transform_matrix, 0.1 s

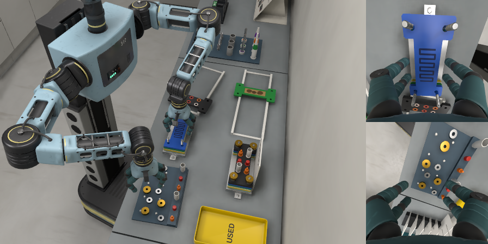R 416 -300 131, 0 0 -100, 77 64 0, 67, tips 19 -42 127, 19 42 127, -19 41 127, -19 -41 127. L 369 13 64, 1 0 -100, -96 -29 -1, 66, tips 19 41 131, 19 -41 131, -19 -41 131, -19 41 131. Base. Camera 798 -768 1115, -31 58 -75, 88 47 1
right matrix: -0.643 0.766 0.000 0.416 0.766 0.643 0.002 -0.300 0.001 0.001 -1.000 0.131; gripper: 0.067; thumb: 0.019 -0.042 0.127; index: 0.019 0.042 0.127; middle: -0.019 0.041 0.127; ring: -0.019 -0.041 0.127
left matrix: 0.292 -0.956 0.009 0.369 -0.956 -0.292 0.002 0.013 0.001 -0.010 -1.000 0.064; gripper: 0.066; thumb: 0.019 0.041 0.131; index: 0.019 -0.041 0.131; middle: -0.019 -0.041 0.131; ring: -0.019 0.041 0.131
base: 0.000 0.000 0.000

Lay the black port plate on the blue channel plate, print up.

right matrix: -0.643 0.766 0.000 0.416 0.766 0.643 0.000 -0.300 0.000 0.000 -1.000 0.131; gripper: 0.068; middle: -0.019 0.042 0.127; ring: -0.019 -0.042 0.127
left matrix: 0.438 -0.899 0.008 0.367 -0.899 -0.438 0.004 0.018 0.000 -0.009 -1.000 0.098; gripper: 0.067; thumb: 0.019 0.042 0.131; middle: -0.019 -0.042 0.131; ring: -0.019 0.042 0.131
